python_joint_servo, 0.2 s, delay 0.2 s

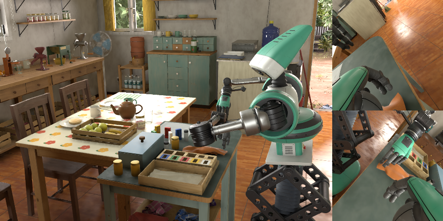R joints 69 92 -69 102 127 -80 -89, 373 -384 925, 1 0 -100, -5 100 0, 52, tips 15 14 124, 24 80 125, 7 80 125, -10 40 66, -21 39 59. L joints 79 17 -94 108 68 -49 6, 320 -157 849, -1 -1 -100, -3 100 -1, 37, tips 15 -22 124, 23 -74 125, 6 -74 125, -10 -40 66, -21 -39 59. Torso joints 241. Base. Camera -79 1595 1594, 38 -88 -29, -92 -39 -2
right.servo_j([1.211, 1.610, -1.206, 1.780, 2.211, -1.391, -1.550])
right.gripper.move(0.052)
right.move_thumb(0.015, 0.014, 0.124)
right.move_index(0.024, 0.080, 0.125)
right.move_middle(0.007, 0.080, 0.125)
right.move_ring(-0.010, 0.040, 0.066)
right.move_little(-0.021, 0.039, 0.059)
left.servo_j([1.387, 0.297, -1.636, 1.893, 1.188, -0.863, 0.101])
left.gripper.move(0.037)
left.move_thumb(0.015, -0.022, 0.124)
left.move_index(0.023, -0.074, 0.125)
left.move_middle(0.006, -0.074, 0.125)
left.move_ring(-0.010, -0.040, 0.066)
left.move_little(-0.021, -0.039, 0.059)
torso.move(0.241)
base.move(0.000, 0.000, 0.000)

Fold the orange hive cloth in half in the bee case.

right.gripper.move(0.051)
right.move_thumb(0.015, 0.013, 0.124)
right.move_little(-0.020, 0.039, 0.059)
left.servo_j([1.365, 0.290, -1.651, 1.875, 1.164, -0.847, 0.096])
left.gripper.move(0.023)
left.move_thumb(0.015, -0.023, 0.124)
left.move_index(0.023, -0.072, 0.125)
left.move_middle(0.006, -0.071, 0.126)
left.move_little(-0.021, -0.039, 0.060)
